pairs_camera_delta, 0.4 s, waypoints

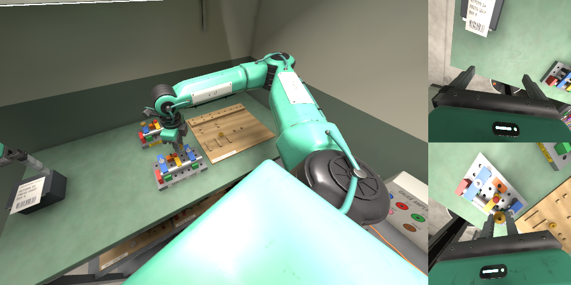R -140 15 570, 1 66 75, 14 -75 65, 25. L -511 108 365, 0 66 75, 77 -48 43, 110. Base. Head -40 48. Camera 1439, 0 -66 -75

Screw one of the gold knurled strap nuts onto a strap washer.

R: position x=-71 y=+23 z=-14 rotation rx=-0.1 ry=-8.5 rz=-8.5 grip=-25 | L: position x=+0 y=+0 z=-1 rotation rx=+0.1 ry=+0.0 rz=+0.0 | base forward=+0 left=+0 turn_left=+0.0
